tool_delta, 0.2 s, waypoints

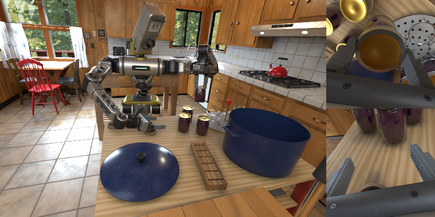R -2 410 741, 83 26 49, 51 0 -86, 88. L 242 256 940, 1 98 -20, 82 11 57, 70. Base. Camera 482, 2 41 91, 100 -5 0

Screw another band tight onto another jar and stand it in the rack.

R500500501498500500500 L464620497493505424488 B500500500
